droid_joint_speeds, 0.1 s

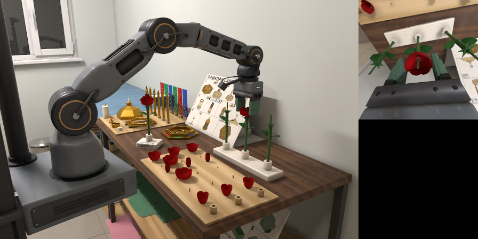R joints 11 48 61 0 71 -3, 637 -110 214, 1 0 -100, 13 99 0, 56. Torso joints 586. Base. Camera -167 -760 476, 58 76 -28, 79 -61 -2

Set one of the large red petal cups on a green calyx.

[0.00, 0.01, 0.01, 0.00, -0.02, 0.00, 0.45, 0.000, 0.000, 0.000, 0.00]
